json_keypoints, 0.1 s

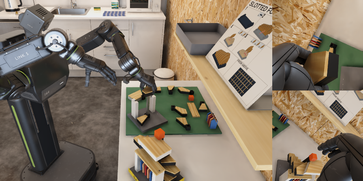R 549 -200 1181, 13 6 -99, 90 42 14, 81, tips 13 -10 103, 18 89 104, 3 90 105, -11 90 102, -24 88 86. L 623 118 971, -4 26 -97, -99 -17 0, 19, tips 11 -22 103, 19 -56 104, 5 -53 104, -9 -36 47, -18 -35 43. Base. Camera 915 -764 1561, -32 79 -53, 92 38 1
{"right": {"points": [533.7, -207.0, 1300.0, 504.3, -220.5, 1174.0, 594.6, -178.7, 1188.5], "thumb": [12.5, -10.4, 103.3], "index": [17.7, 89.0, 104.3], "middle": [3.3, 89.6, 105.3], "ring": [-10.5, 89.9, 102.2], "little": [-23.7, 87.8, 85.8]}, "left": {"points": [628.1, 87.3, 1086.8, 603.6, 114.9, 970.9, 642.4, 121.7, 971.0], "thumb": [11.4, -22.4, 102.9], "index": [19.0, -55.9, 104.1], "middle": [5.1, -52.9, 103.9], "ring": [-8.9, -35.6, 46.7], "little": [-18.3, -34.6, 43.1]}, "base": [0.0, 0.0, 0.000]}

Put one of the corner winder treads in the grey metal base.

{"right": {"points": [536.0, -207.5, 1298.9, 506.3, -221.1, 1173.0, 596.7, -179.3, 1187.3]}, "left": {"points": [629.1, 87.9, 1040.2, 612.4, 115.6, 924.0, 636.4, 119.7, 924.1], "thumb": [14.4, -38.4, 98.9], "index": [18.0, -46.9, 102.1], "middle": [5.1, -44.9, 100.9], "ring": [-9.1, -35.9, 46.4], "little": [-18.3, -35.6, 43.1]}, "base": [0.1, -0.1, 0.000]}
